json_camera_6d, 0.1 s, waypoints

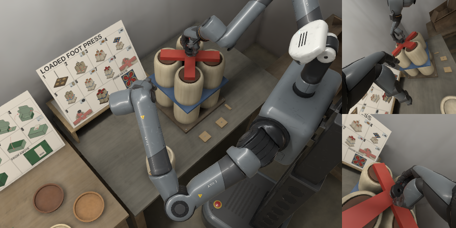R 79 -269 1384, -1 53 85, -51 -73 46, 36, tips 13 20 123, 26 72 125, 6 73 124, -14 43 56. L -88 -48 1209, 5 39 92, -29 89 -36, 96, tips 17 13 122, 29 -106 123, 6 -107 124, -13 -40 66. Base. Camera 1399, 0 -53 -84
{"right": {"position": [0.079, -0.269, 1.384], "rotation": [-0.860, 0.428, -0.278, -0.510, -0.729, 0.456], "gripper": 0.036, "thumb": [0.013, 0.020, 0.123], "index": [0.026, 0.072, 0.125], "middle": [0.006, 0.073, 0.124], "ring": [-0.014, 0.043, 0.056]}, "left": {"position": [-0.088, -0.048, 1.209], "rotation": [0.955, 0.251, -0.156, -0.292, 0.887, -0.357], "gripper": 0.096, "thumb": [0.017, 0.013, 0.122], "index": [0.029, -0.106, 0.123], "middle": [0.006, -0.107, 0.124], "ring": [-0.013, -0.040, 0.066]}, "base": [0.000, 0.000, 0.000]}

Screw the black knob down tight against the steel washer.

{"right": {"position": [0.079, -0.270, 1.385], "rotation": [-0.990, 0.117, -0.075, -0.139, -0.839, 0.525], "gripper": 0.022, "thumb": [0.023, 0.055, 0.111], "index": [0.024, 0.055, 0.120], "middle": [0.006, 0.056, 0.119], "ring": [-0.013, 0.042, 0.056]}, "left": {"position": [-0.087, -0.049, 1.209], "rotation": [0.958, 0.244, -0.152, -0.283, 0.890, -0.357], "gripper": 0.096, "thumb": [0.017, 0.013, 0.122], "index": [0.029, -0.106, 0.123], "middle": [0.006, -0.107, 0.124], "ring": [-0.013, -0.041, 0.065]}, "base": [0.000, 0.000, 0.000]}
